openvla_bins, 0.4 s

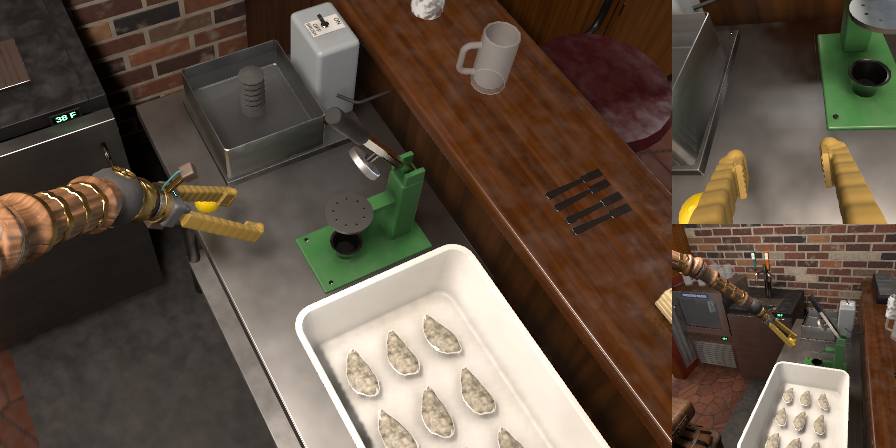R -189 -19 1475, 53 8 85, 58 70 -42, 78. Camera 1321, 5 -54 -84

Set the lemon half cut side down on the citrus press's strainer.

62 102 141 130 126 125 142
